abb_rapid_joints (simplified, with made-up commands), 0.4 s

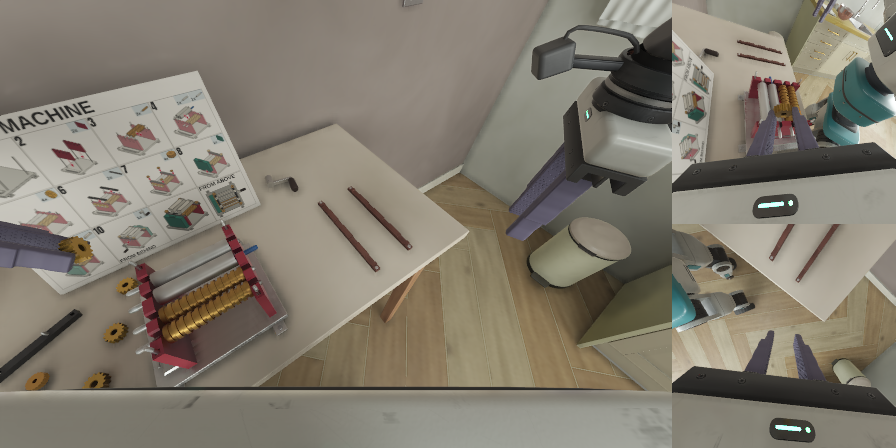R joints 126 63 -108 122 111 -95 -5, 360 -269 218, 0 0 -100, 88 -47 0, 37. L joints 109 106 -102 107 -40 90 136, 302 353 217, 7 -81 -59, -77 -42 49, 29. Torso joints 383. Base. Head 0 53. Camera 144 0 493, 60 0 -80, 0 -100 0
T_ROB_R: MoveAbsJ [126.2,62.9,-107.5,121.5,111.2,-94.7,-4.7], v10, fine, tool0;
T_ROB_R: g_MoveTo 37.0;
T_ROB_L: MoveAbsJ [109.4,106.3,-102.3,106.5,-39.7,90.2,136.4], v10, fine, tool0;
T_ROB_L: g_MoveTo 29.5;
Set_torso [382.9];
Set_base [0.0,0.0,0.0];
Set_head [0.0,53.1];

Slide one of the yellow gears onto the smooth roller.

T_ROB_R: MoveAbsJ [126.1,62.9,-107.6,121.5,111.1,-94.7,-4.7], v10, fine, tool0;
T_ROB_L: MoveAbsJ [97.6,99.0,-116.8,88.2,-27.9,96.3,129.3], v300, fine, tool0;
T_ROB_L: g_MoveTo 0.0;
Set_base [-0.1,0.0,0.0];
Set_head [-0.1,53.1];
